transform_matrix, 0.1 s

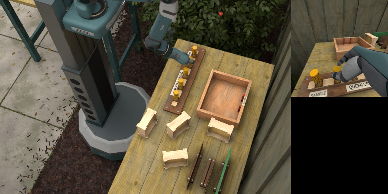R 474 129 100, 30 57 -77, 88 -47 0, 15, tips 15 26 125, 15 68 125, 7 44 66. Camera 800 -906 1662, -25 42 -87, 92 39 -8
matrix: 0.358 0.884 0.302 0.474 0.678 -0.468 0.567 0.129 0.642 0.002 -0.767 0.100; gripper: 0.015; thumb: 0.015 0.026 0.125; index: 0.015 0.068 0.125; middle: 0.007 0.044 0.066

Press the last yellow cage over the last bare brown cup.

matrix: 0.359 0.884 0.301 0.473 0.678 -0.468 0.566 0.128 0.641 0.001 -0.767 0.114; gripper: 0.022; thumb: 0.015 0.020 0.125; index: 0.015 0.073 0.125; middle: 0.007 0.044 0.072
